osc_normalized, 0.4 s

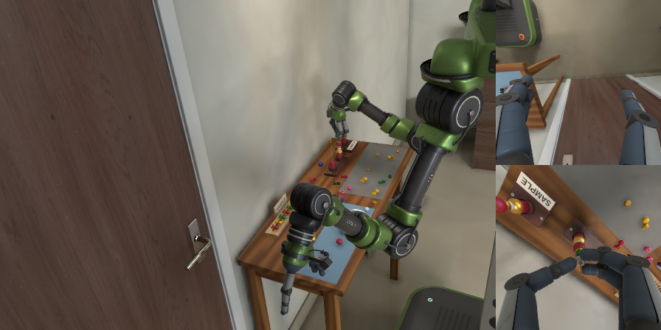R 601 -265 935, -1 0 -100, -77 64 1, 4, tips 0 -11 129, 12 11 130, -12 9 131. L 303 660 1036, 0 0 -100, 13 99 0, 126, tips 0 75 145, 12 -74 147, -12 -74 147. Base. Camera -116 1335 1880, 52 -68 -51, -83 -53 -15

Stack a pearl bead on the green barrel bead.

[0.000, 0.000, 0.000, 0.000, 0.000, 0.000, 0.76, 0.000, -0.048, 0.004, 0.000, 0.044, 0.004, 0.000, 0.043, 0.004, 0.000, 0.000, 0.000, 0.000, 0.000, 0.000, -1.00, 0.000, 0.000, 0.000, 0.000, 0.000, 0.000, 0.000, 0.000, 0.000, 0.000, 0.000, 0.000]
